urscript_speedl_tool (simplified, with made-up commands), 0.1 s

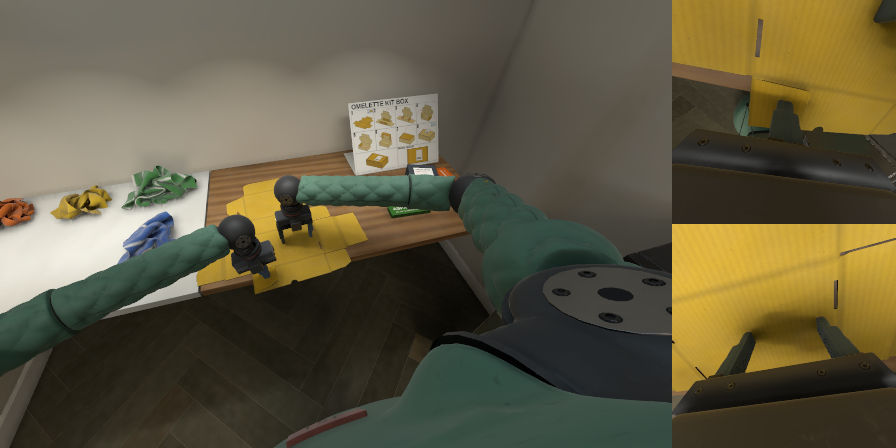R -135 698 592, 0 100 0, 95 0 33, 86. L -214 692 436, 15 99 5, 93 -16 32, 0. Camera 715, 0 73 68, 100 0 0

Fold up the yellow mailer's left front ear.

right: speedl(in_tool([-0.097, 0.133, -0.092, 0.00, 0.00, 0.00]), a=5)
right: rq_move(117)
left: speedl(in_tool([0.016, -0.030, -0.217, 0.22, -0.02, -0.01]), a=5)
left: rq_move(220)
